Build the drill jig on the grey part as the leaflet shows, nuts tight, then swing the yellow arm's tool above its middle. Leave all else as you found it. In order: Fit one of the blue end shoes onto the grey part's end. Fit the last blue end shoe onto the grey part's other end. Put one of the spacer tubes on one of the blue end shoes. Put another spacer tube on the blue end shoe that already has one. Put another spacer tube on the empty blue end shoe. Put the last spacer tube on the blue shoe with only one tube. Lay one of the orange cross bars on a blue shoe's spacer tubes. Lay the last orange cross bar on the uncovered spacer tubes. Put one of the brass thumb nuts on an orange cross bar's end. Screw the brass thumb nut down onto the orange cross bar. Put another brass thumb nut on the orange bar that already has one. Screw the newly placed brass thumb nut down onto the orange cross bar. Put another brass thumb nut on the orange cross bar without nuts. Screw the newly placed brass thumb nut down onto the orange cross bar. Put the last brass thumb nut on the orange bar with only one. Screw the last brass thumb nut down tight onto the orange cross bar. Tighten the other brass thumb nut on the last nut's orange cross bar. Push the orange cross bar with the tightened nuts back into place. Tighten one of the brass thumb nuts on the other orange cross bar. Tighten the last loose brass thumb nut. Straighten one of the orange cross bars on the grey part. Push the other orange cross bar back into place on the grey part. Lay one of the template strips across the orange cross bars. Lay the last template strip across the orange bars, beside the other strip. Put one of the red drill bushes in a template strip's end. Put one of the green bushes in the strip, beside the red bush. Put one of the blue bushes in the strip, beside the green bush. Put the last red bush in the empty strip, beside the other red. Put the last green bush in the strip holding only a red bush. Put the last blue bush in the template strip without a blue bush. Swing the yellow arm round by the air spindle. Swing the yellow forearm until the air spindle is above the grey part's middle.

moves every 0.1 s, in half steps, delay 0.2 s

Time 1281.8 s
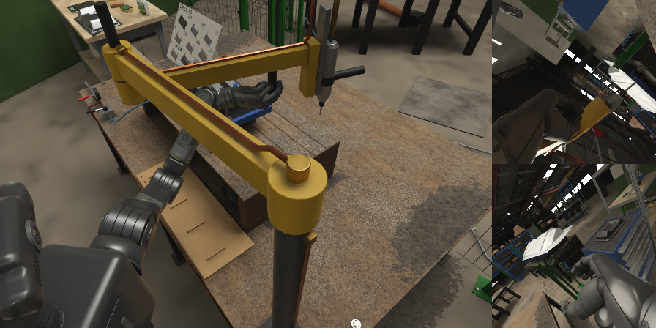C546 R579631224540530587591500458056t515511624i521582625m504582625r488583622l472585610e466642173 L512632459579474555443500582000t516458623i524447624m506451624r490457556l478458551e422692410

L417498567500468500500e468502494
L415498567500468500500m499504499
L413498566500468500500m499503499
L412498563500468500500
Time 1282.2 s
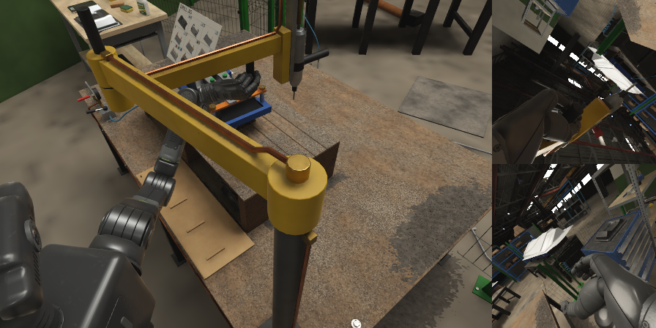C546 R579631224540529587591500458056t515511624i521582625m504582625r488583622l472585610e466642173 L495632475565474572426500567000t516458623i524447625m506451624r490457556l478458551e416693409

L411496561500470500500
L412496559500470500500
L411498556500470500500
L415498550500472500500e475496499
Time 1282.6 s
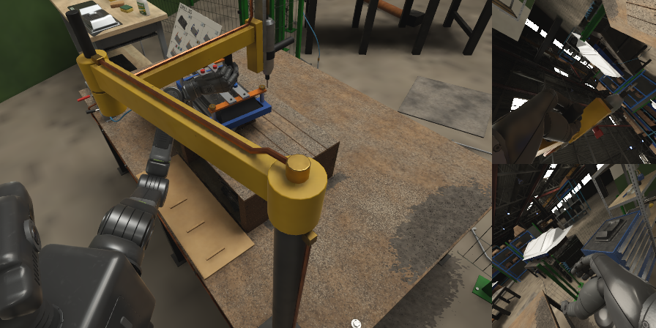C546 R579631224540530587591500458056t515511624i521582625m504582625r488583622l472585610e466642173 L477632488548474584413500549000t516458623i524447625m505452624r490457556l478458551e412693408

R499498497 L417498544499476502500
L426496539499480502500t500493498i499505498m500503498
L432496534500480500500t500494498i499504498
L440496529500484500500i499504499
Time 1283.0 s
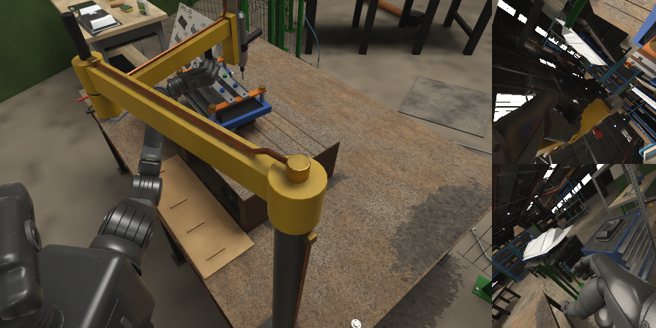C546 R579631224540529587591500458056t515511624i521582625m504582625r488583622l472585610e466642173 L460632498532474591406500534000t516458623i524447625m505452624r490457556l478458551e408692408

L447498523500486500500i499503499
L455496517500490500500
L463496514500490500500
L470496512500492500500
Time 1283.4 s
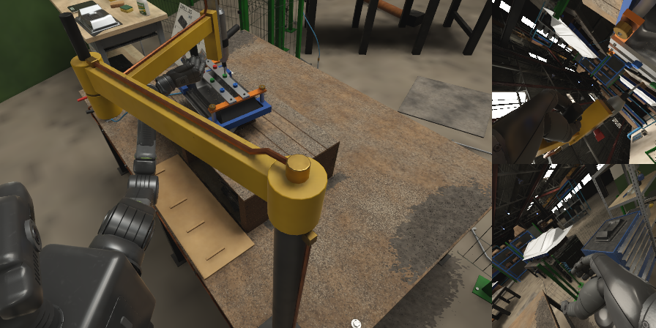C546 R579631224540530587591500458056t515511624i521582625m504582625r488583622l472585610e466642173 L449632504523474594403500524000t516458623i523447625m506452624r490456556l478458551e406691408

L478498509
L485498505498498499500
hold
Lt500492498i499504499
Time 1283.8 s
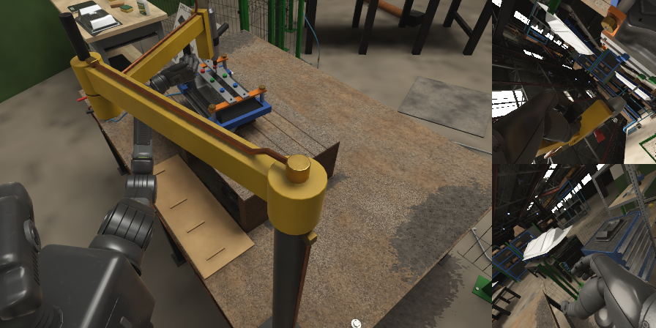C546 R579631224540529587591500458056t515511624i521582625m504582625r488583622l472585610e466642173 L443632506519474595402500520000t516458623i523447625m506452624r490456556l478458551e405691408

L501496498500500500500t500491497m500504498
Lt500489496i499505498
Lt500492497i499504498m500503498
Lt500498499i500501499m500501499
Lt500501500i500499500m500499500
Lt500502500i500498500m500498500
Lt500502500i500497500m500498500
Lt500502500m500497500
Lt499506501i500494501m500492501r500501502l500501501
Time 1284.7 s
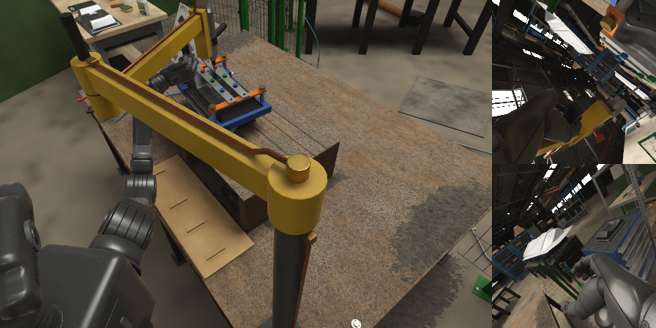C546 R579631224540530587591500458056t515511624i521582625m504582625r488583622l472585610e466642173 L443632507519474595402500520000t516460623i523446624m506451624r490456556l478458551e405691408

Lt499512501i500489501m500485501
L501498498t499517501i500485501m500481501r500502508l501502505
Lt500519500i500483500m500480500r500502506l501501504
Lt500519500i500482500m500481500r500502510
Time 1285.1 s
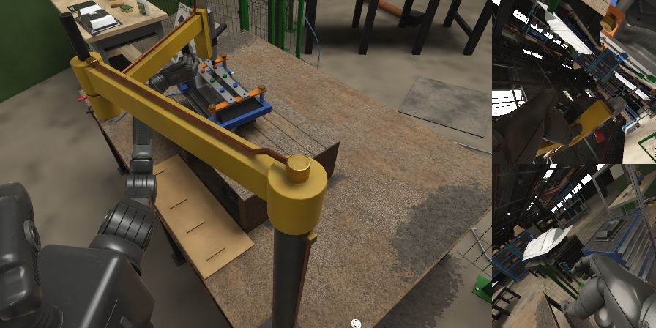C546 R579631224540529587591500458056t515511624i521582625m504582625r488583622l472585610e466642173 L443632507519474595402500520017t515469624i524437625m506439625r490458557l478459552e405691408

Lt500513500i500487500m500487500r500501508l500500502
Lm500493500r500500508
Ll500500502
Lr500500503l500500502
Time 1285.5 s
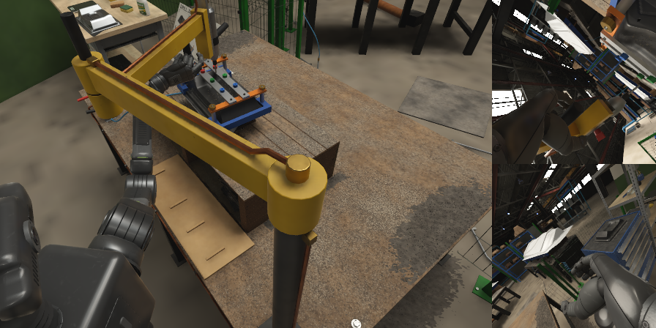C546 R579631224540529587591500458056t515511624i521582625m504582625r488583622l472585610e466642173 L443632506519474595402500520059t515490624i524416626m506417625r490460568l479461556e405691408

Lr499499501
Ll500500501
Lr500500499l501500501
Lr500500498
hold
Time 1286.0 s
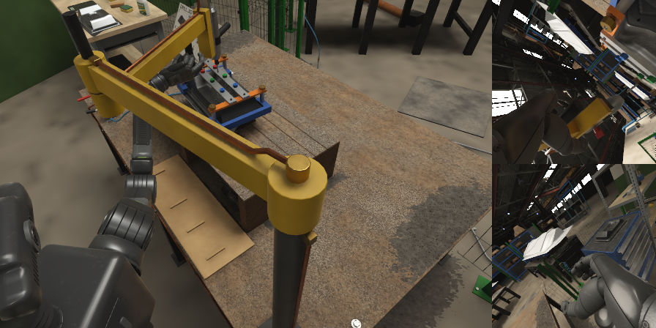C546 R579631224540530587591500458056t515511624i521582625m504582625r488583622l472585610e466642173 L443632507519474595402500520061t515492624i524415626m506415625r490459569l479461559e405691408

hold
Lr500500499
Lr500500498
hold
Lr501500498
Lr501501498
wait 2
L500496494
L499496485
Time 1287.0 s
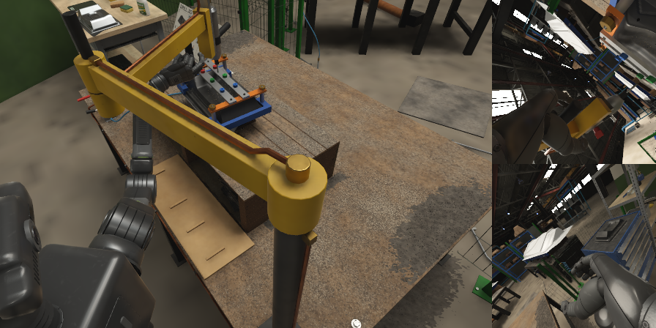C546 R579631224540530587591500458056t515511624i521582625m504582625r488583622l472585610e466642173 L443632507519474595402500520061t515492624i524415626m506415625r491460566l479461559e405691408

L495498473
L493498461
L492498452
L491498445
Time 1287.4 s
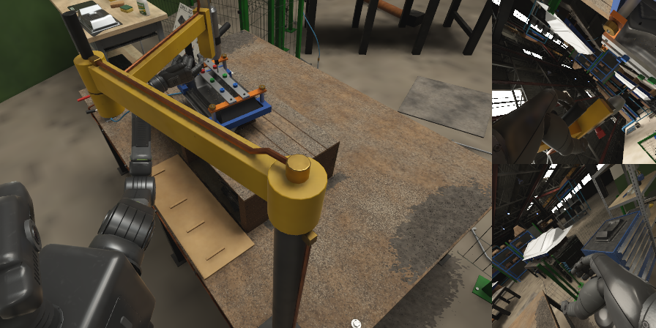C546 R579631224540530587591500458056t515511624i521582625m504582625r488583622l472585610e466642173 L442632502519474595402500520061t515492624i524415626m506415625r491460566l479461559e403693406

L490500441
L490502436
L490502436
L488502436
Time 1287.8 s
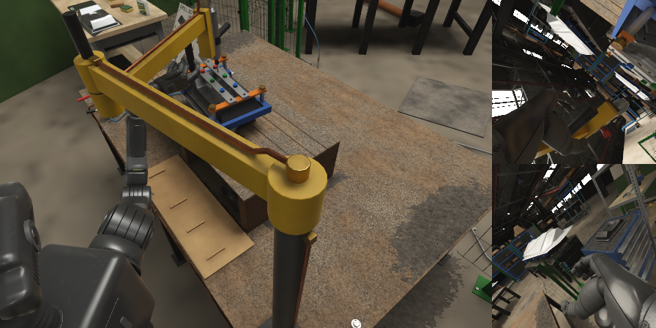C546 R579631224540530587591500458056t515511624i521582625m504582625r488583622l472585610e466642173 L440632491519474595402500520061t515492624i524415626m506415625r491460566l479461559e400699400

L489500438
L493498461
hold
L501498496
